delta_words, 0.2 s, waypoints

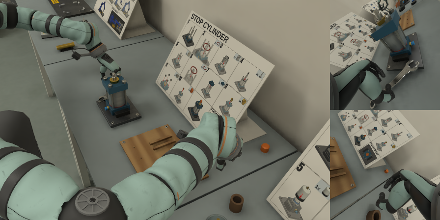R 148 578 495, 0 100 0, 67 0 74, 6, tips 15 26 91, 15 53 92, 6 36 62. L -199 654 945, -5 100 -6, -94 -2 34, 12, tips 14 -22 91, 14 -57 91, 6 -37 62. Camera 687, 0 64 77, 100 0 0

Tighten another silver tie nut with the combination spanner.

R right 0 close 1t500499500m500500500 L down 2 cw 1 open 1t500500500i500500500m500500500
